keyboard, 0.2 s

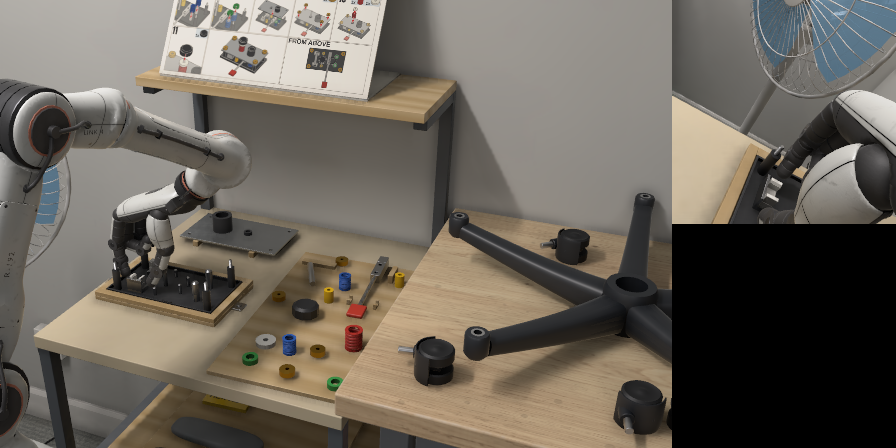R -359 739 1312, -16 99 -4, -90 -13 41, 21, tips 21 37 177, 22 96 178, 9 62 105, -14 57 92, -30 56 84. Base. Camera 785, 0 44 90, 100 -1 0

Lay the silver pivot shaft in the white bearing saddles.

> r7 x1 middle 0 0 1
